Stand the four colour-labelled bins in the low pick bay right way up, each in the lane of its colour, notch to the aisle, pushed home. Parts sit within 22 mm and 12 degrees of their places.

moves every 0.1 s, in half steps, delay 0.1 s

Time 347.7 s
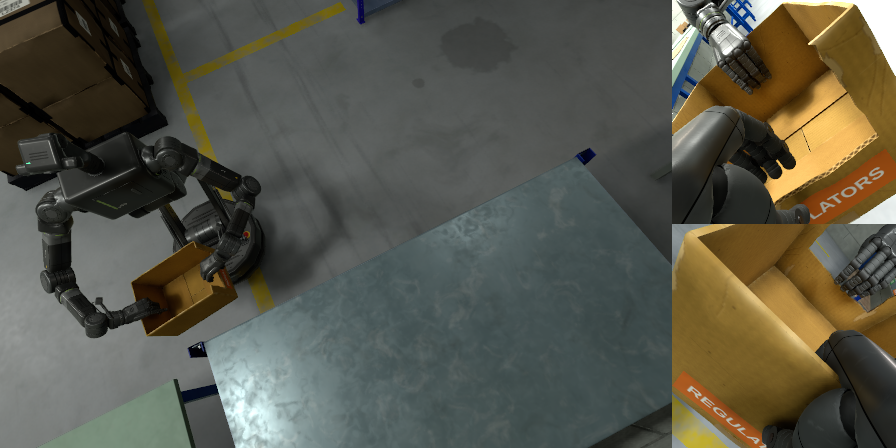C570 R276848286518598503578484561000t514526623i519541622m505539620r488547621l472588610e189812311 L341840323487598488589517543029t515477624i521433625m504433625r488432622l472430609e370825407

L504546503501500496500t500496500i500505500m500505500r500505500l500505500
L504542503t500496500i500505500m500505500r500505500l500505500
L504538503501500496500t500495500i500505500m500505500r500505500l500505500
L504530501t500495500i500505500m500505500r500505500l500505500
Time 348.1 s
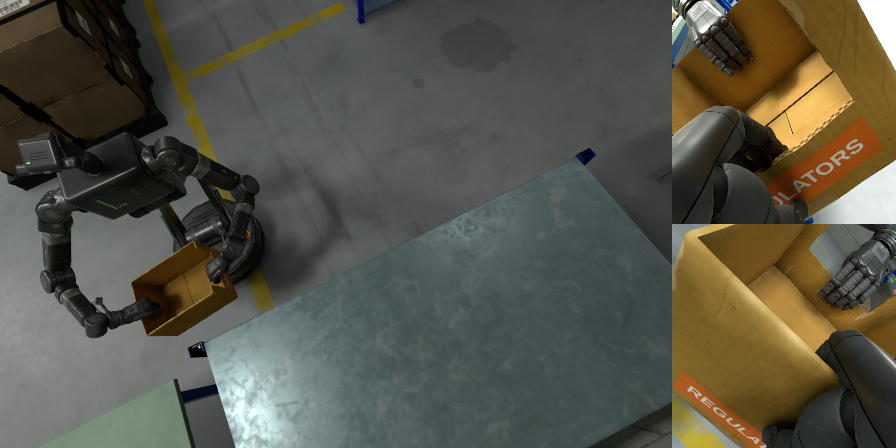C570 R276848286518598503578484561000t514526623i519541622m505539620r488547621l472588610e189812312 L343851323490599490589514543017t515472624i521440625m504440625r488439622l472437609e368827409

L504520501t500495500i500505500m500505500r500505500l500505500
Lt500495500i500505500m500506500r500505500l500505500
L500500502t500495500i500505500m500506500r500505500l501505500
Rt501527491m501491493 Lt499495500i500505500r500505500l501505500
